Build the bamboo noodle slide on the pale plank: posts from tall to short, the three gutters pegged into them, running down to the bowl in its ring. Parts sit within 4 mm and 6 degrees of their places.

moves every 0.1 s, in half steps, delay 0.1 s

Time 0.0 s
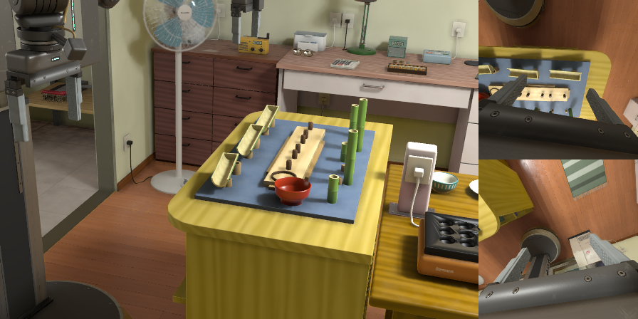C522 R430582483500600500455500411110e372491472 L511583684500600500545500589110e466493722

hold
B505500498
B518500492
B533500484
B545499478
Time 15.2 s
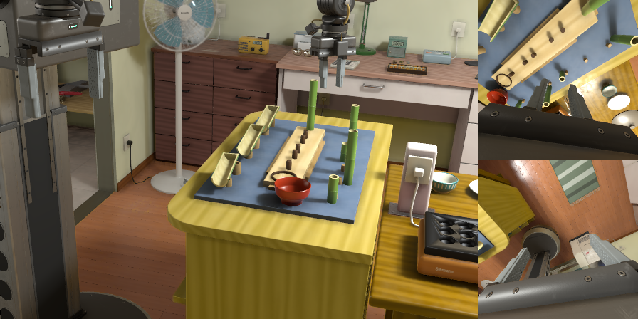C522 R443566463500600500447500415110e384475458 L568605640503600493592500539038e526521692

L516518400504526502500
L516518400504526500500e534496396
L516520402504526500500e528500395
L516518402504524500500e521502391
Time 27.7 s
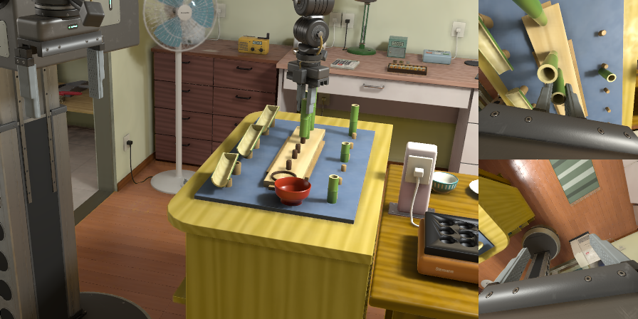C522 R443566463500600500447500415110e384475458 L553626652500600499570499428021e524528697

L498534504502500502500
L499532506
L499524506
hold
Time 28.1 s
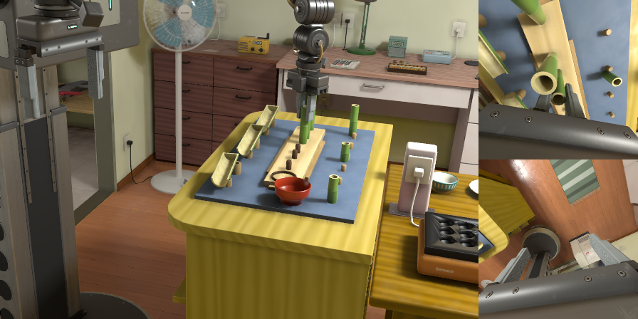C522 R443566463500600500447500415110e384475458 L553630652500600500570500428022e524530696

L499518506
hold
hold
L498506502
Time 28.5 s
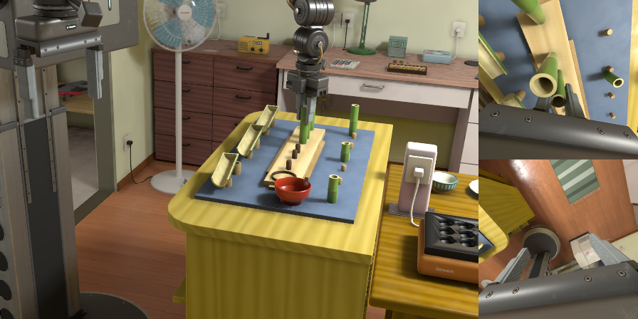C522 R443566463500600500447500415110e384475458 L553631652500600500569500428022e524531696

L498500500500500502512
hold
hold
hold
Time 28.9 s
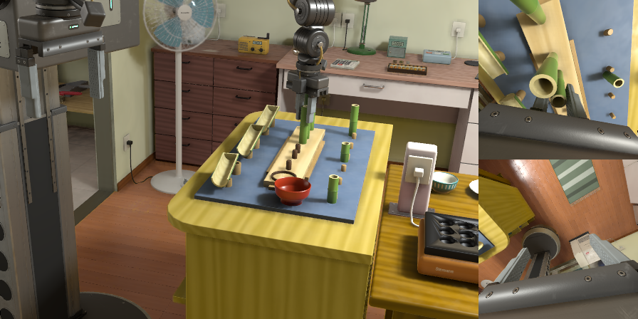C522 R444566464500600500447500415110e384475459 L553631652500600500570500428033e524531696

L500494498
L500478500
L500458500
L500428498
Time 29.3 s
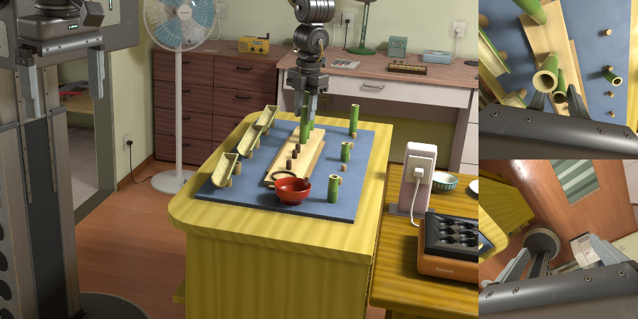C522 R443566463500600500447500415110e384475459 L553627652500600500569500428033e524529697

L502406500
L511400509502504500500
L524412520504508498505e492460505
L548460537504518496500e496470500
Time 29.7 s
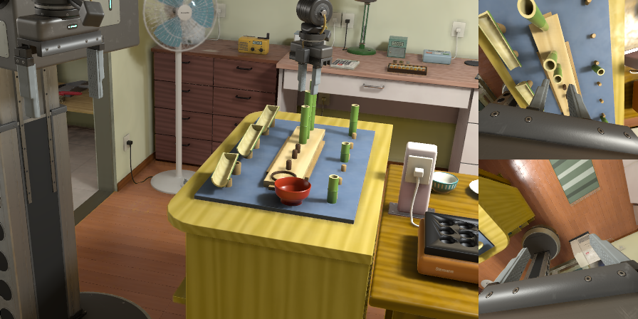C522 R443566463500600500447500415110e384475459 L554609653500600500568500427033e522524700

L572508555505526493500e502498498
L581538564507530493500e509512489
L581546564505530491500
L583546562505530489500
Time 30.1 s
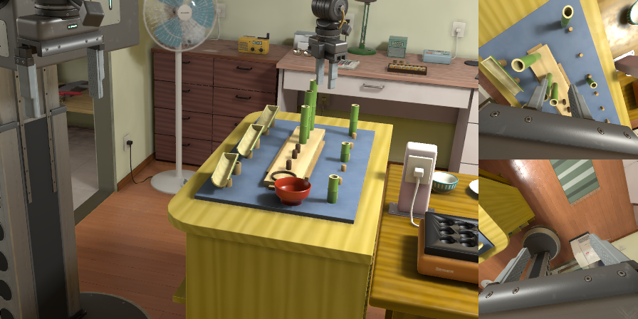C522 R443566463500600500447500415110e384475458 L569611664505600504553501415038e522521699

L580544560505528489500
L579546563505528489500
L576544559505528489500
L563536546503522492500
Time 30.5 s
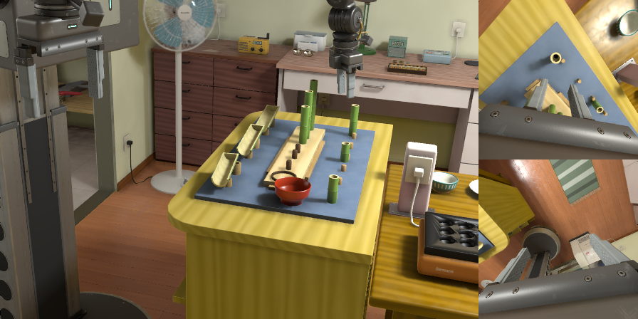C522 R443566463500600500447500415110e384475458 L586620678512599505534500406038e525526695

L543524532501516494500
L522512518
hold
L500500500500502498500
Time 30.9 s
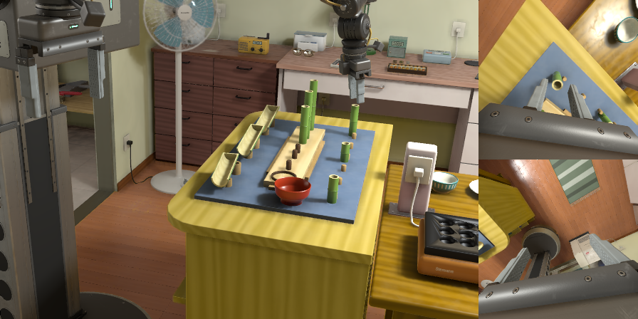C522 R443566463500600500447500415110e384475458 L594625683516599504525500403038e528530690

hold
hold
L500514500
L500528500
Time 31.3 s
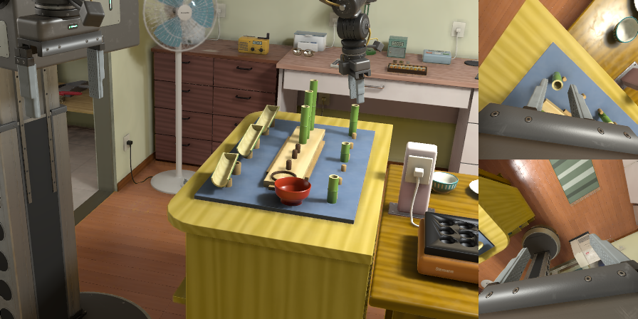C522 R443566463500600500447500415110e384475458 L594625683517599504524500403038e527530690

L500540500500498500500
L500548500
L500544500
L500532500
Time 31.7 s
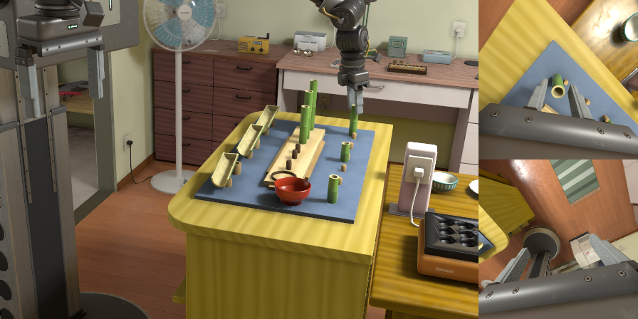C522 R443566463500600500447500415110e384475459 L594634683516599504525500403038e529534688

L498516500500500498500
hold
L500498500
L500500500500500500461
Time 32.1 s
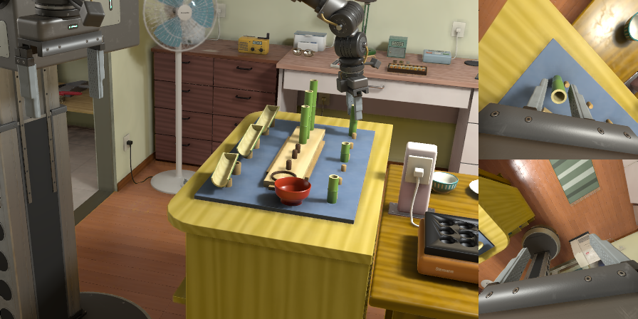C522 R443566463500600500447500415110e384475458 L594637684517598504525500403038e529537687

hold
L500500500
hold
hold
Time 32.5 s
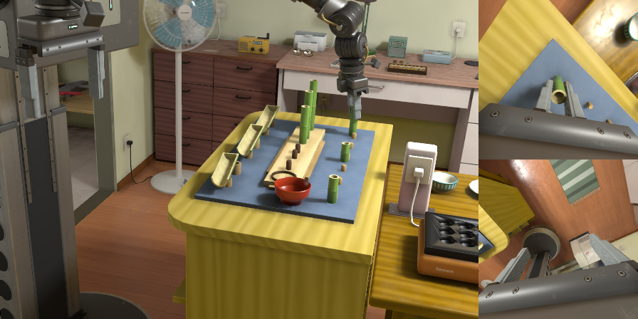C522 R443566463500600500447500415110e384475458 L594637684517598504525500403021e529537687

hold
L500496500
L500478500
L498456496
L491438475500492500500
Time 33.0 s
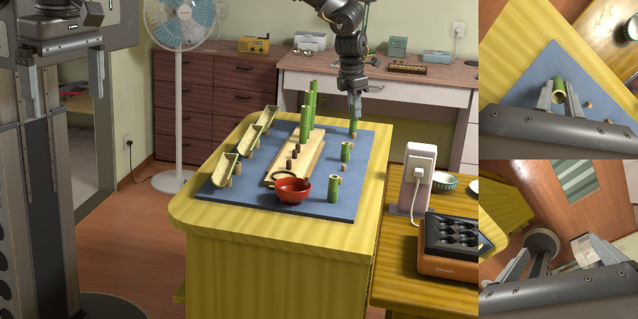C522 R443566463500600500447500415110e384475459 L594635683517598504525500403021e529536688

L483432449500484500500
L476454422502476502500
L468482403500470502500
L454496400500466500500
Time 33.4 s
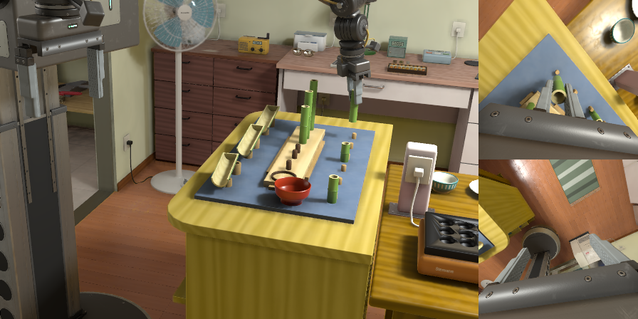C522 R443566464500600500447500415110e384475459 L590623671516598507538500407021e529529688

L439500410500464500500
L424500421500464502500
L413498430500464502500e507494485
L407498435498462500500e505494487
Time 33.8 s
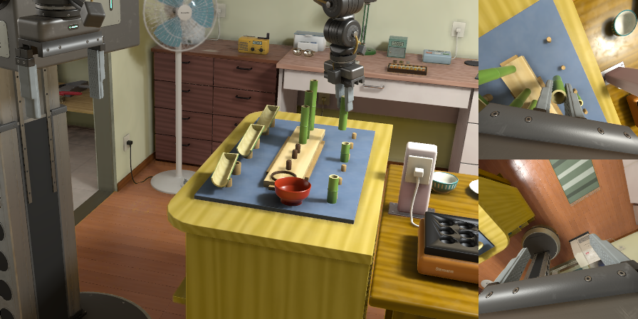C522 R443566463500600500447500415110e384475458 L576623652514598511561501421021e530529685

L405500437498462500500
L406500441500464502500e513494469
Re502496498 L412500442500466502500e518486456
L433510456500474502500e516494458
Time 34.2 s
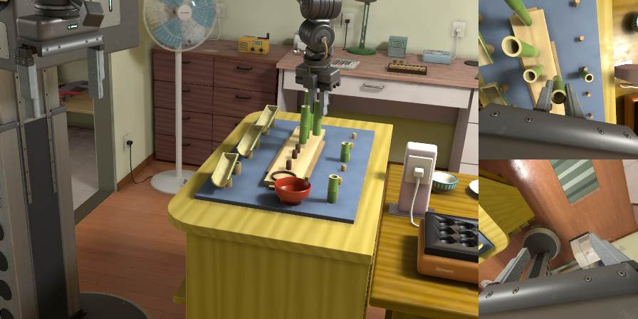C522 R443566463500600500447500415110e384475459 L558622640512598514578499438021e532528681

L457518474500484502500
L481514488
L494508499
hold
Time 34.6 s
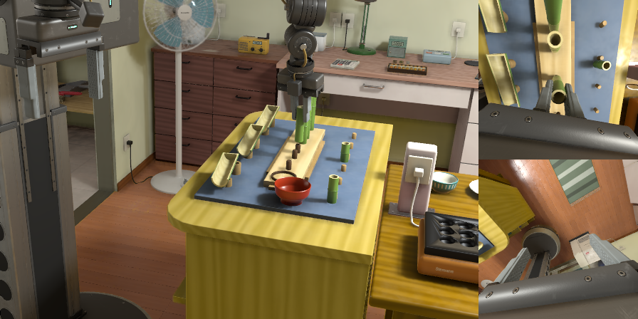C522 R443566463500600500447500415110e385474458 L548625634509598516586500448021e534528675

hold
L498506498
L500514498500498500500
L500518500
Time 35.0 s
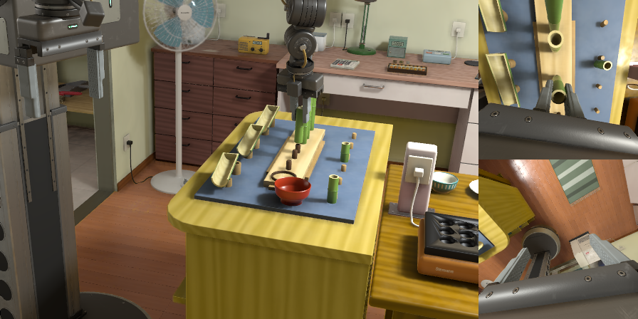C522 R443566463500600500447500415110e385474458 L548626634509598515586500448021e534528675

L500520502
L500526502
L500534504
L500536504500500502500
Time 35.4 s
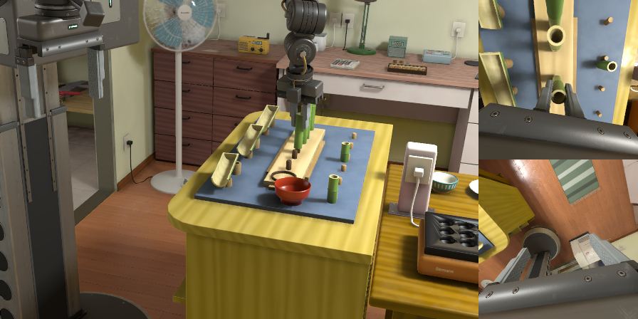C522 R443566463500600500447500415110e385474458 L548631634509598515586500449021e534532674

L501532506
L499524506
hold
hold
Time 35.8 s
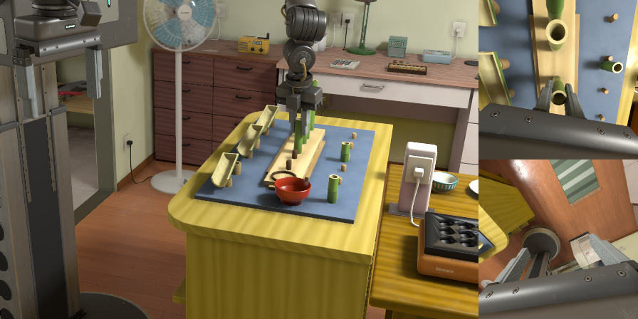C522 R443566463500600500447500415110e385474458 L548634634509598515586500449021e534534674

hold
L498508502
L498502500500500502512
L498500500
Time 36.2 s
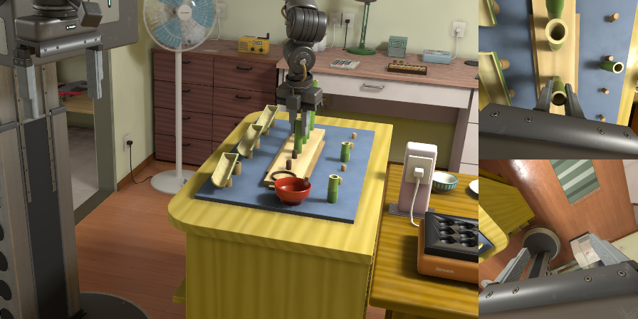C522 R443566463500600500447500415110e385474458 L548634634509598515586500449021e534534674

hold
hold
L500494500
L500480500
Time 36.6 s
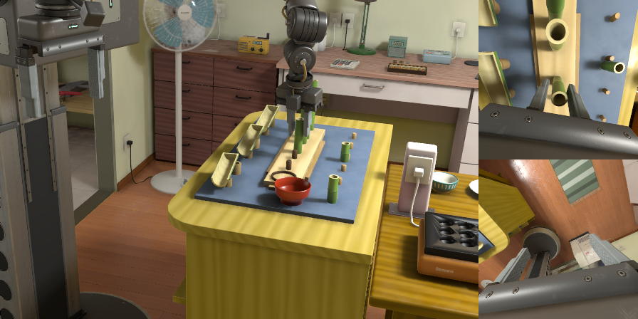C522 R443566463500600500447500415110e385474458 L548634634508599515586501449033e534533674

L500460500
Re500500500 L502434498e499450506
L501416494e498434502
L505424469498496500500e502442482
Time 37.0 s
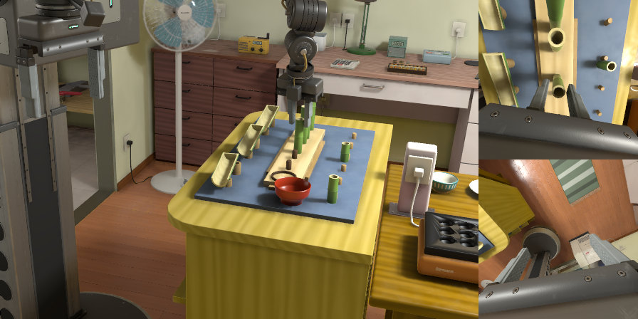C522 R443566464500600500447500415110e385474458 L548623634508599515586500449033e534524675

L510450441496492502505e511452447
L518486418496492504500e518474422
L523516405494490505500e519504412
L522534401492488503500e516520414
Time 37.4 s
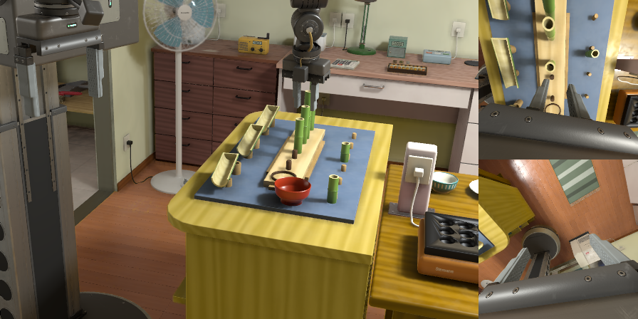C522 R443566463500600500447500415110e385474458 L550614623506599513588500453037e536518666

L523534403492488503500
L521530405492490503500
L519530406492490501500
L519534404492488501500
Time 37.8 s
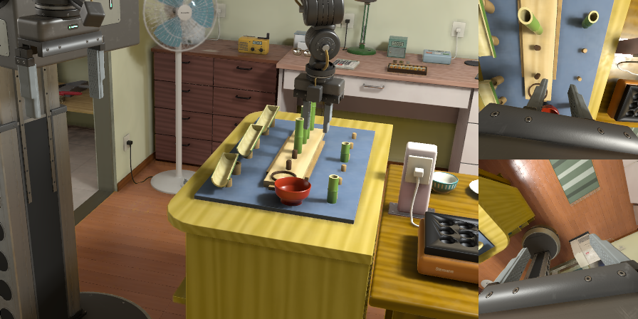C522 R443566463500600500447500415110e385475458 L555622599502600508592501461038e539525642

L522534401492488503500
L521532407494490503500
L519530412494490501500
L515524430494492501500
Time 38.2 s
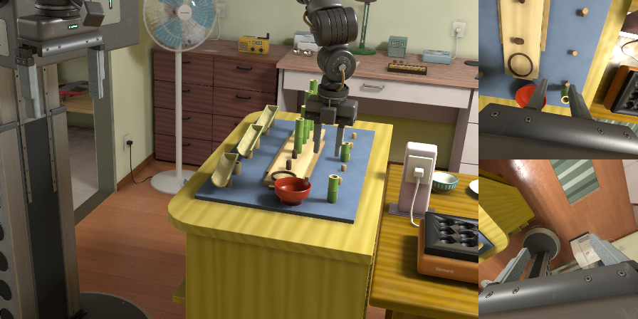C522 R443566463500600500447500415110e385475458 L559629580500600504595501468038e537531627

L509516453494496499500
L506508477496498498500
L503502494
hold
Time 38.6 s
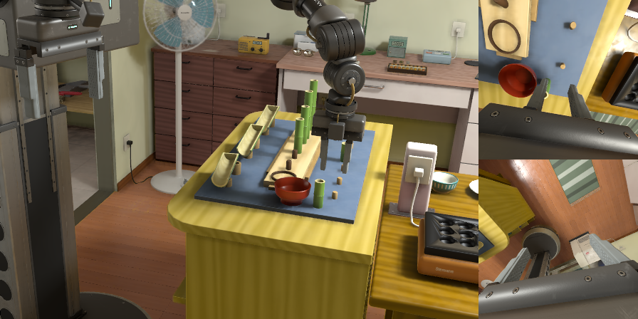C522 R443566463500600500447500415110e384475458 L562633569500600500596500472038e534536616

hold
L498486500500494500500
L498476498500488500500
L496482498500480500500
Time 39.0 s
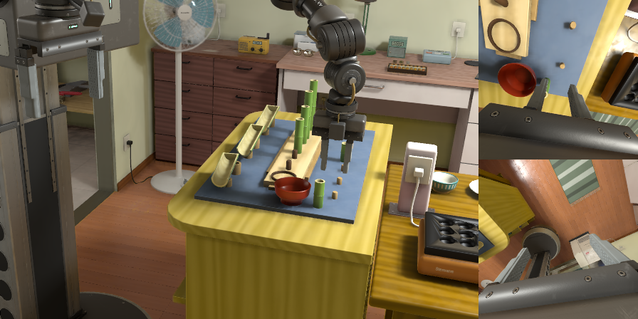C522 R443566463500600500447500415110e385475458 L562631568500600500597500475038e535534617

L492494497500470500500
L491502495500466500500
L491504495502466500500e495502494
L491504493502464500500
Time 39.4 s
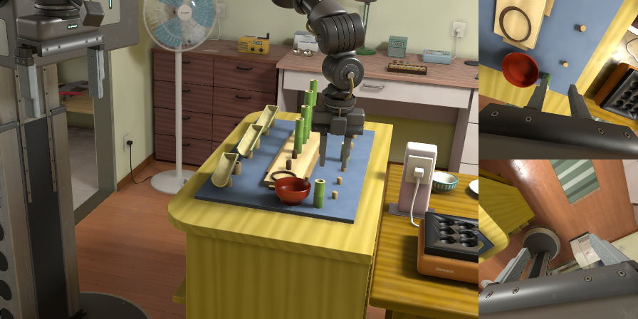C522 R443566463500600500447500415110e385474458 L560630568500600500600500497038e534535617

L491502493500464500500
L491504495500464500500
L491502495500466500500
L491504495500466500500
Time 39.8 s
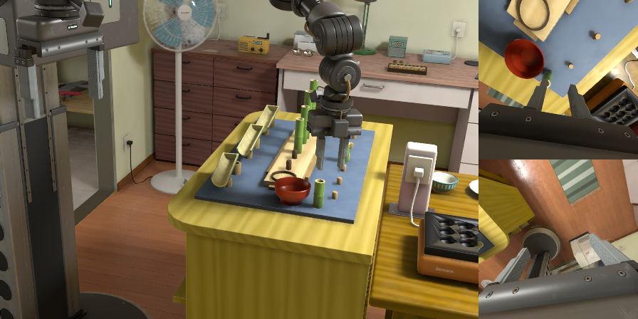C522 R443566463500600500447500415110e385474458 L558630566500600500597500525038e534537616

L491504493500466500500
L491504493500464500500
L491502493500464500500
L491504493500464500500e497500494
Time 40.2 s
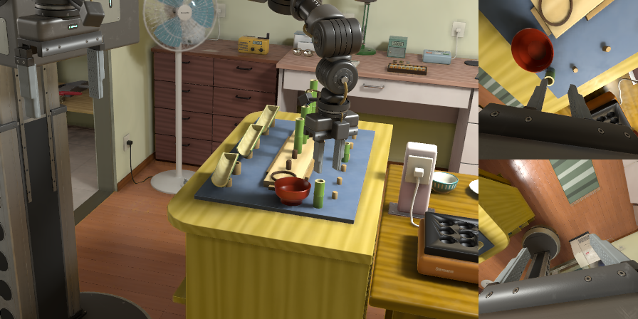C522 R443566463500600500447500415110e385474458 L556631565500600500587500549038e534540616

L491504495500464500500e498494498
L491502493500466500500e498498496
L491502495500466500500
L491504495500464500500
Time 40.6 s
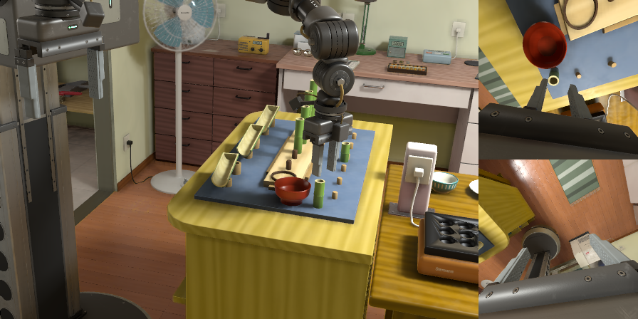C522 R443566463500600500447500415110e385474458 L555632563500600500571500571038e533539615

L491504495500466500500
L495502494500474500500
L498502496500482500500e498496498
hold
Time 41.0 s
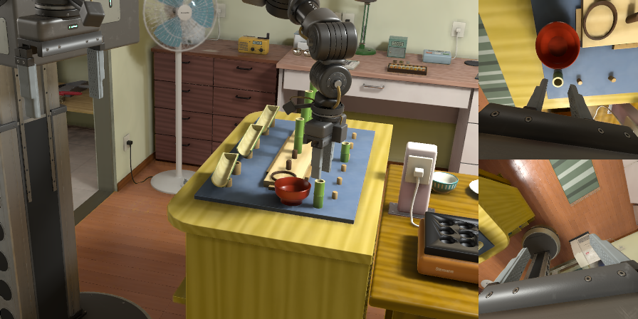C522 R443566463500600500447500415110e385474458 L553633562500600500553500585038e533541614

L498498500
hold
hold
L500514500
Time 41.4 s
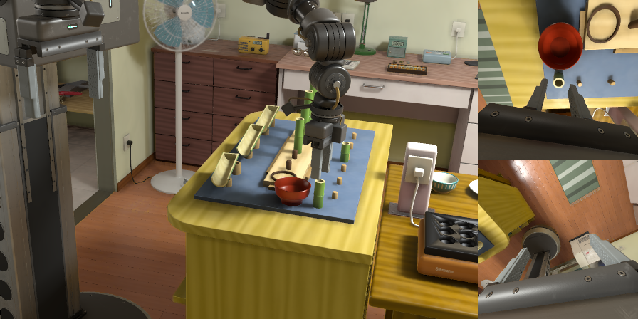C522 R443566463500600500447500415110e385474458 L553633562500600500551500586038e533540614

L500528500
L500540502
L500548502
L500542500
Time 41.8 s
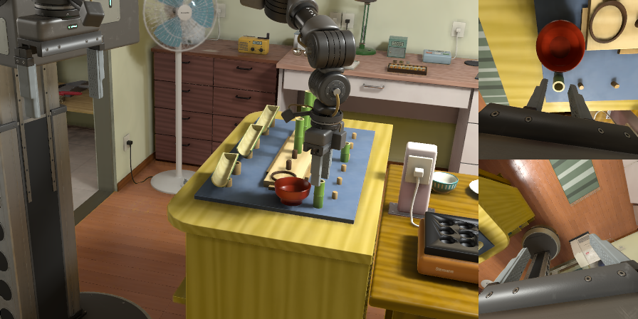C522 R443566463500600500447500415110e385474458 L553638562499600500551500586038e532544613

L500532500
L500516500
L500506500
L500500500
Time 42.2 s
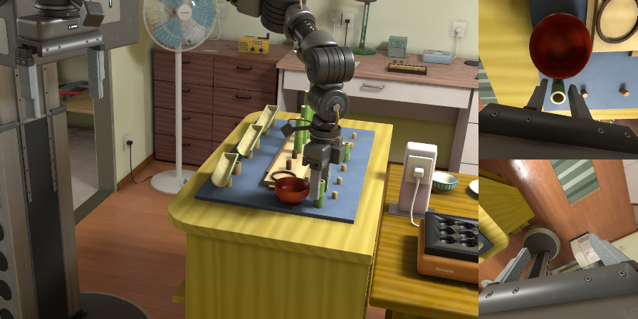C522 R443566463500600500447500415110e385474458 L553645562499600500551500586038e531549611

L500500500500500500462
hold
hold
hold
hold
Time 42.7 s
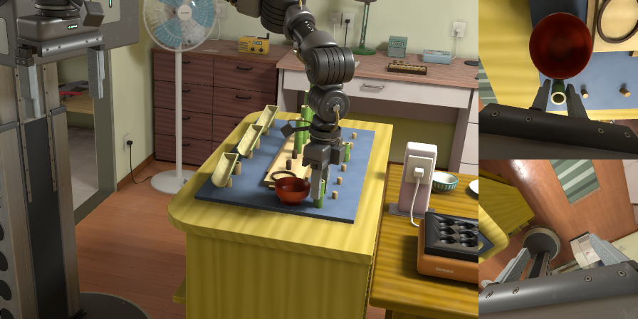C522 R443566463500600500447500415110e385474458 L553645562500600500551500586021e530549611

hold
L500496502
L503480510498502500500
L508464523498506500500
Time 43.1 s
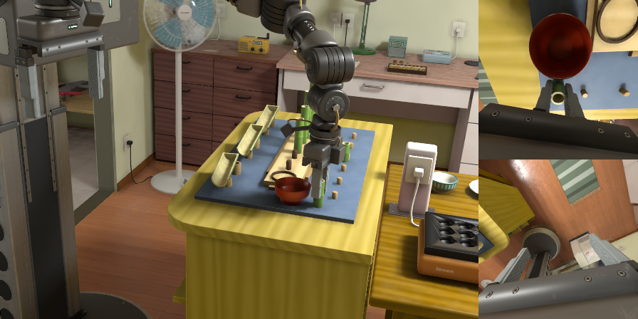C522 R443566463500600500447500415110e385474458 L553644562500600500552500586021e531549611

L519464554500518500500
L529472586500530500500e528464580
L524480604500536500500
L510484603500538500500
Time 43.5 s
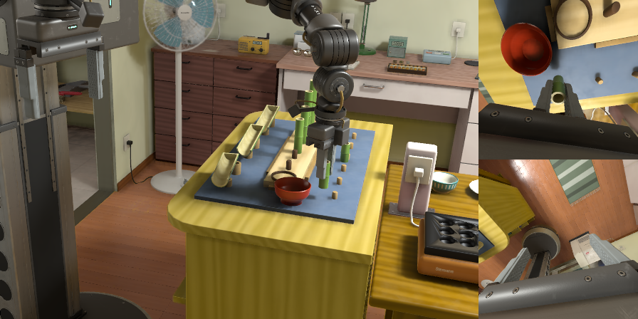C522 R443566463500600500447500415110e385474458 L558637579500600500568500574021e537541629

L492484603500538500500
L476484601500538502500
L464484600500538502500
L459484597500538500500e494472597
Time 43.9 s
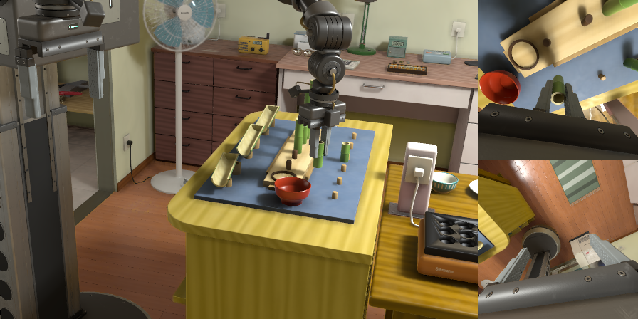C522 R443566463500600500447500415110e385474458 L555634598500600499584500554021e539537647

L456484599502538500500e487474596
L457486593502536500500e483484590
L469500567500526502500e483496568
L482510542500516502500
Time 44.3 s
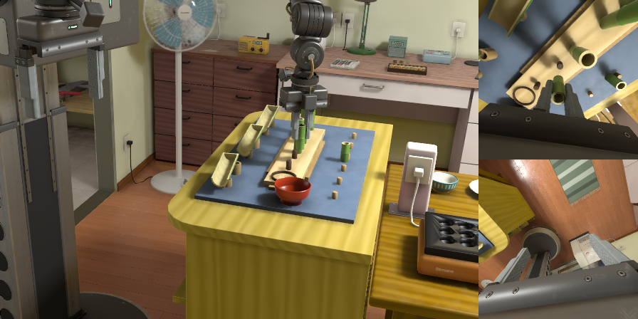C522 R443566463500600500447500415110e385474458 L546631619501600500596500529021e536532669

L492512521
L498506504500502500500
hold
hold
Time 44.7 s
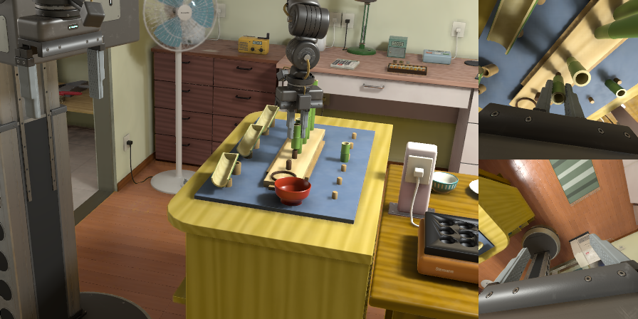C522 R443566463500600500447500415110e385474458 L545633622500600500597500524021e534533674

L498506500
L500514500502500500500
L500520500
L500522500
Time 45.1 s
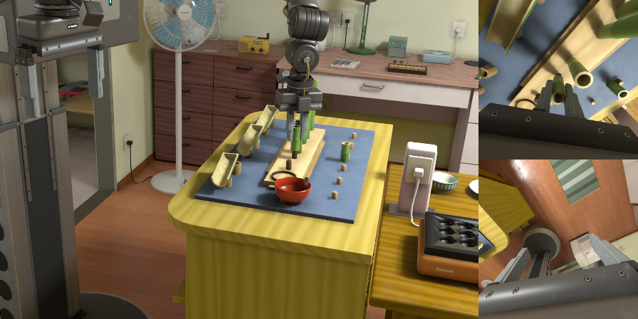C522 R443566463500600500447500415110e385474458 L545636622500600500597500524021e535534673

L500526502
L498532502
L498534504500500502500
L499530506
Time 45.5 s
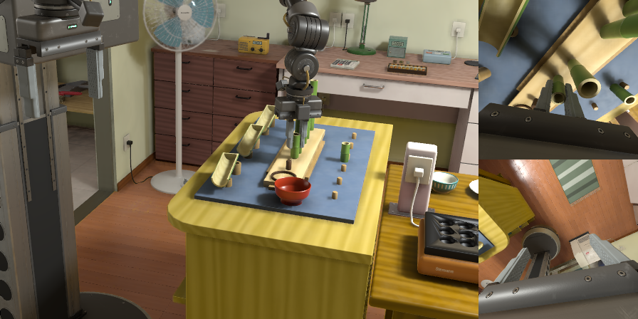C522 R443566463500600500447500415110e385474458 L544641623500600500597500524021e535538672

L498522504
hold
hold
hold
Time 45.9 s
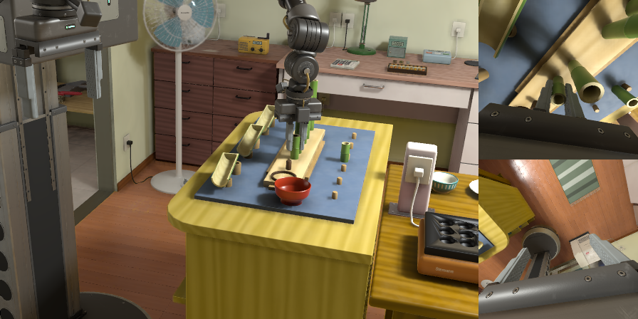C522 R443566463500600500447500415110e385474458 L544641623500600500597500524021e535538672

L498510502
L498502500500500500512
L498500500
hold
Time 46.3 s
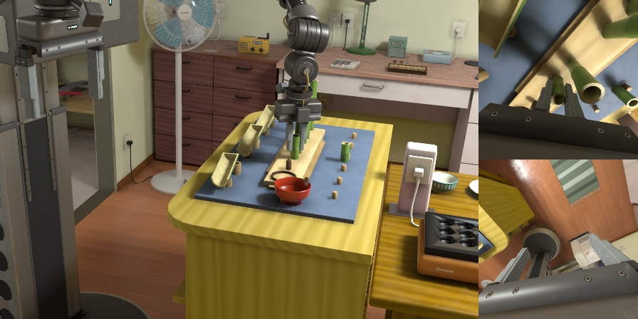C522 R443566463500600500447500415110e385474458 L544642623500600500597500524030e534538672

hold
L500494498
L500478500
L500456500
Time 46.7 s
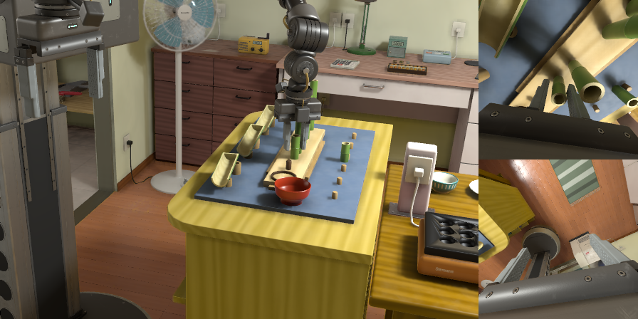C522 R443566463500600500447500415110e385474458 L544640623500600500597500524033e534537673

L502428500e499458512
L508414503e499448514
L537434510500508500500
L570472519500516502505
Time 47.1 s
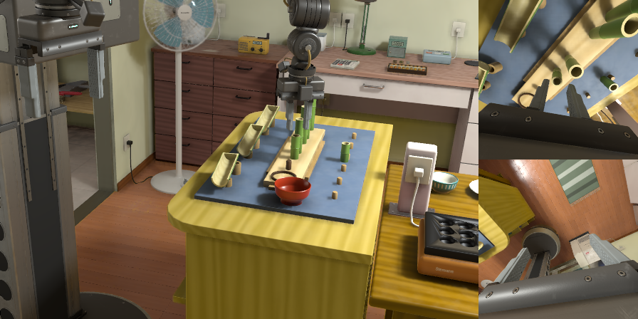C522 R443566463500600500447500415110e385474458 L546625623500600500597500523033e534530675

L591510523500520502500
L597538524500520500500
L593548525500520498500
L589546523500520498500
